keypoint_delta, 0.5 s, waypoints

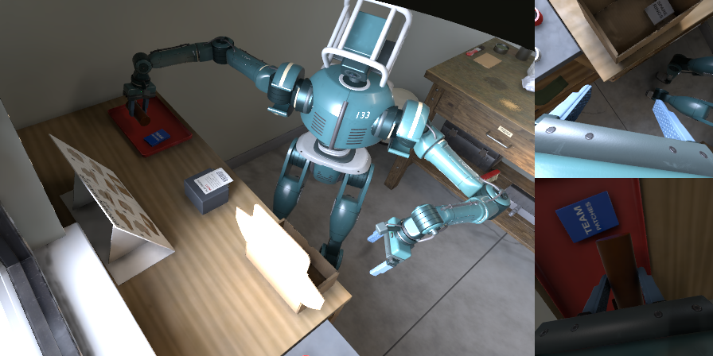R -404 1022 1235, -17 98 -14, -76 -22 -62, 44. L 409 945 594, -35 93 4, 11 0 99, 100. Base. Camera 1957, 8 74 67, 99 -11 0

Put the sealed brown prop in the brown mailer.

R596455403493497496510502506 L501501500 B500500500
